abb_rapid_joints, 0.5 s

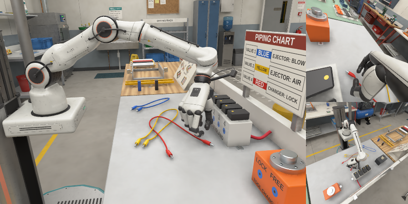R joints 12 54 59 -57 95 106, 721 -249 41, 20 0 -98, -70 -70 -14, 10, tips 24 44 155, 25 90 157, 9 61 105, -14 57 94, -30 55 84. Torso joints 533. Base. Camera 462 -1025 460, 7 94 -34, 100 -9 -3
MoveAbsJ [11.6,54.0,59.1,-56.9,95.3,106.1], vmax, fine, tool0;
g_MoveTo 10.3;
Set_thumb [24.2,44.3,154.9];
Set_index [24.9,90.3,156.8];
Set_middle [9.1,61.5,105.3];
Set_ring [-14.2,57.1,93.6];
Set_little [-30.4,55.4,84.3];
Set_torso [533.0];
Set_base [0.0,0.0,0.0];

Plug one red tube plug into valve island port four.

MoveAbsJ [11.6,56.0,55.7,-57.8,100.7,107.8], vmax, fine, tool0;
g_MoveTo 10.1;
Set_thumb [24.1,44.6,155.1];
Set_index [24.2,90.0,156.7];
Set_middle [8.3,61.8,105.2];
Set_ring [-14.3,57.1,93.8];
Set_little [-30.0,55.4,83.5];
